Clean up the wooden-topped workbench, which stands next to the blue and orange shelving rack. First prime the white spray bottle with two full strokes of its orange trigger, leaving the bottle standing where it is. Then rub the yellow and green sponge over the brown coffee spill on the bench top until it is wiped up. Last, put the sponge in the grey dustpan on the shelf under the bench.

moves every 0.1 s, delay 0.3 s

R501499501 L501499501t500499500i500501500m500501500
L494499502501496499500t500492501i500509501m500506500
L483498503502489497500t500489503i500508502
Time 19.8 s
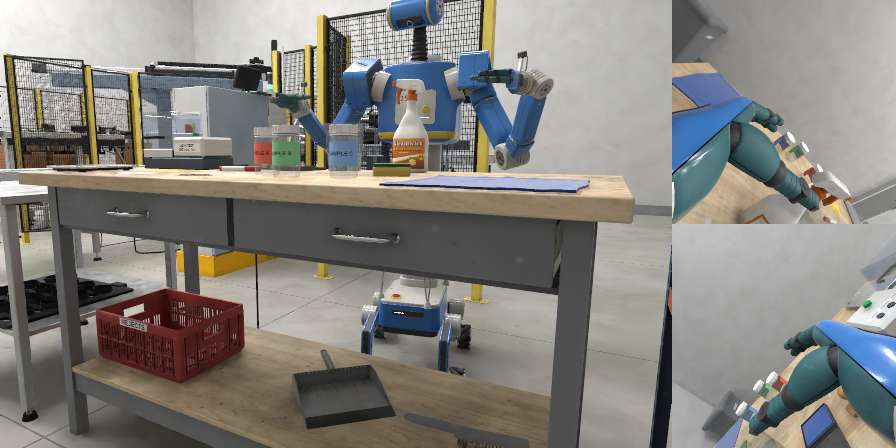C508 R460444686544496410410502456096t515488623i521606624m504606625e494483807 L599440601400499508508490599096t515512623i521394624m504394625e656494684

L475497505503484496500t500493501i500506501m500505500
L472496507503482496500i500503500m500505500
L473496507503482497500m500505500
L473496507503482497500t500496500i500502500m500503500
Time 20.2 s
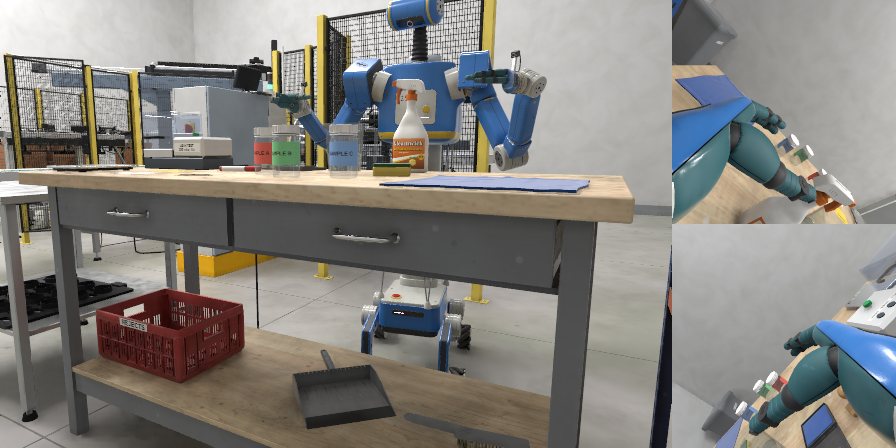C508 R460444686544497410410502456096t515488623i521606624m504606625e494483807 L595440601400502499499488599088t515504625i521402626m504399625e655495685

L474497507503482496500t500483501i500511501m500506500
L474497509503481496500t500495500i500503500m500502500e466504499
L475498510503481496500t500505499i500497499m500499500e473501497
L476498512503481496500i500493499m500498500e479498493
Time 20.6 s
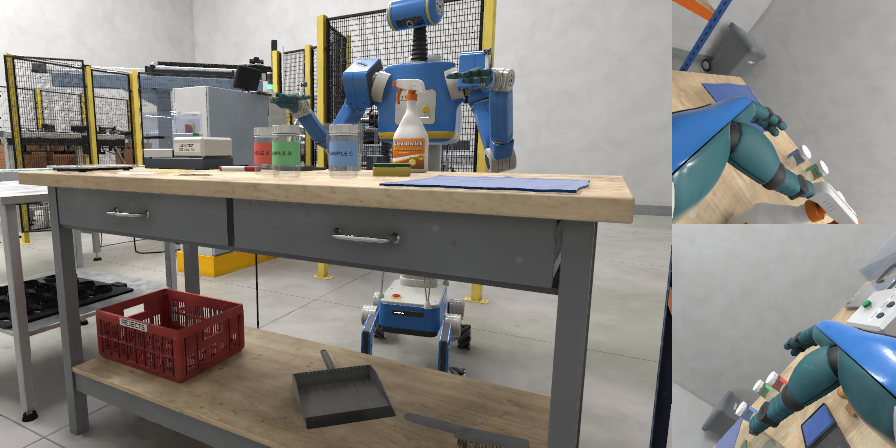C508 R460444686544496410410502456096t515488623i521606624m504606625e494483807 L584439602403507475474485595080t515499625i521406626m504404625e646498686

R501498501 L477499513503482495500e481495488
L478499514503482496500e481493485
L479500517503482496500e481491484
L481501521503482496500t500501500e481489482
